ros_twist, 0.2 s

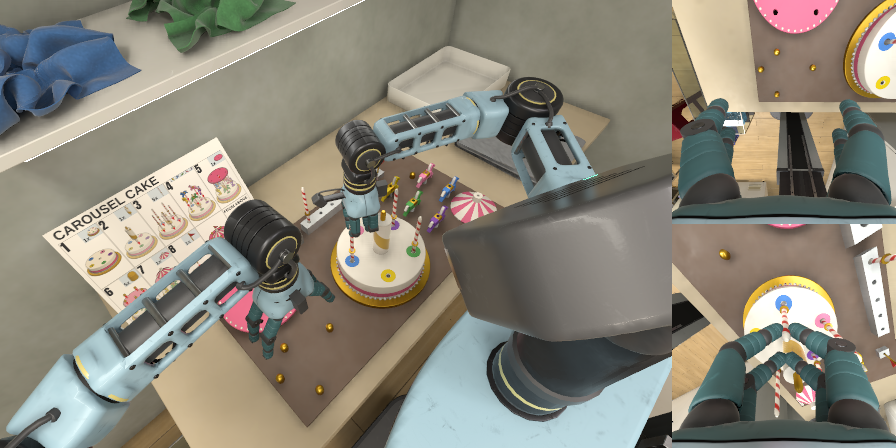R 417 -163 1061, 2 -1 -100, 87 -50 2, 3, tips 18 -8 131, 19 12 132, -19 8 130, -19 -4 131. L 340 76 1119, 0 0 -100, 0 -100 0, 112, tips 19 66 131, 19 -66 131, -19 -66 131, -19 66 131. Base. Camera 97 168 1664, 47 -39 -79, -69 -72 -6

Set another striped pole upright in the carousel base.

right_twist: {linear: {x: 0.001, y: 0.004, z: -0.025}, angular: {x: 0.00, y: 0.00, z: 0.00}}
right_gripper: {position: 0.000}
right_thumb: {thumb_x: 0.000, thumb_y: 0.000, thumb_z: 0.000}
right_index: {index_x: 0.000, index_y: 0.000, index_z: 0.000}
right_middle: {middle_x: 0.000, middle_y: 0.000, middle_z: 0.000}
right_ring: {ring_x: 0.000, ring_y: 0.000, ring_z: 0.000}
left_twist: {linear: {x: 0.000, y: 0.000, z: 0.000}, angular: {x: 0.00, y: 0.00, z: 0.00}}
left_gripper: {position: 0.112}
left_thumb: {thumb_x: 0.000, thumb_y: 0.000, thumb_z: 0.000}
left_index: {index_x: 0.000, index_y: 0.000, index_z: 0.000}
left_middle: {middle_x: 0.000, middle_y: 0.000, middle_z: 0.000}
left_ring: {ring_x: 0.000, ring_y: 0.000, ring_z: 0.000}
cmd_vel: {linear: {x: 0.000, y: 0.000}, angular: {z: 0.00}}
